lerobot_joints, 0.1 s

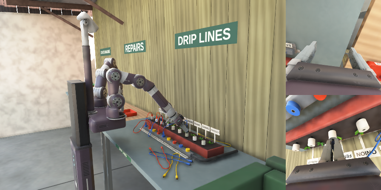R joints 11 -1 94 48 -93 4 97, 535 -295 121, 59 -18 -79, 29 96 0, 11. L joints 43 25 21 108 0 27 -43, 323 433 155, 0 0 -100, 0 100 0, 94. Torso joints 773. Base. Camera -391 -1460 636, 45 88 -17, 89 -46 -4
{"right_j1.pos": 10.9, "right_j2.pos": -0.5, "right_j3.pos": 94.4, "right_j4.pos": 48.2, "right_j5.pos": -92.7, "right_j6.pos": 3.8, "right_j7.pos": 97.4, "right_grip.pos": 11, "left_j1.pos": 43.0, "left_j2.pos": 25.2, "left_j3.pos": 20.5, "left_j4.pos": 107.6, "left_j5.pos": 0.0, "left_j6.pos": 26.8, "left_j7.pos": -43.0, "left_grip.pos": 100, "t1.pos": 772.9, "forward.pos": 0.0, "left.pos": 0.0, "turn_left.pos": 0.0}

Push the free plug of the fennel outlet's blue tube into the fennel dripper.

{"right_j1.pos": 10.7, "right_j2.pos": 1.1, "right_j3.pos": 94.7, "right_j4.pos": 46.7, "right_j5.pos": -87.6, "right_j6.pos": 4.2, "right_j7.pos": 92.3, "right_grip.pos": 0, "left_j1.pos": 42.9, "left_j2.pos": 25.6, "left_j3.pos": 19.9, "left_j4.pos": 107.9, "left_j5.pos": -0.1, "left_j6.pos": 26.7, "left_j7.pos": -42.8, "left_grip.pos": 100, "t1.pos": 772.9, "forward.pos": 0.0, "left.pos": 0.0, "turn_left.pos": 0.0}
